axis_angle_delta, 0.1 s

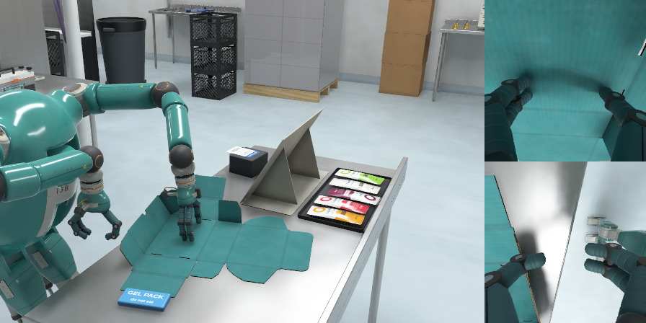R 348 -207 75, 0 0 -100, -100 -3 0, 48, tips 0 -33 130, 12 32 130, -12 32 130. L 553 9 20, 14 -1 -99, -2 100 -2, 95, tips 0 57 146, 12 -54 146, -12 -55 147. Base. Camera 1009 -1302 797, -21 90 -37, 97 23 1

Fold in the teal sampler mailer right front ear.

right position: 0.2 0.0 -1.6; rotation: -0.21 0.45 -0.87 0.2; gripper: 4.8; thumb: 0.0 0.1 0.0; index: 0.0 0.0 0.0; middle: 0.0 0.0 0.0
left position: -0.1 0.2 -1.0; rotation: 0.98 -0.20 0.00 0.7; gripper: 9.6; thumb: 0.0 0.0 0.0; index: 0.0 -0.4 0.2; middle: 0.0 0.0 0.0
base: 0.0 0.0 0.0
